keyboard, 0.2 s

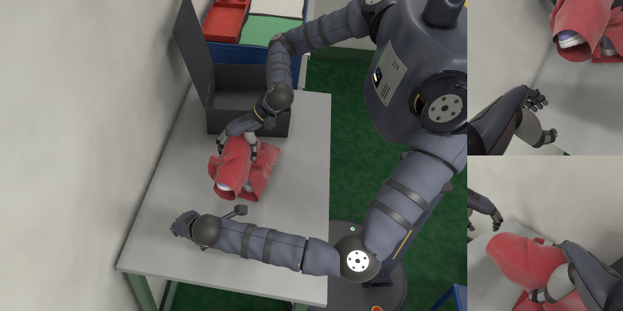R 13 842 775, -3 98 -21, -99 0 14, 73, tips 19 2 125, 20 91 125, 4 88 125, -12 87 122, -28 96 107. L -101 932 549, 0 100 1, 56 0 -83, 51, tips 15 -14 124, 21 -80 125, 4 -79 125, -12 -79 122, -27 -82 109. Base. Camera 1055, 0 74 68, 100 0 0

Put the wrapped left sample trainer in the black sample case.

R> a1 w49 q1 x15 ring 0 -1 0
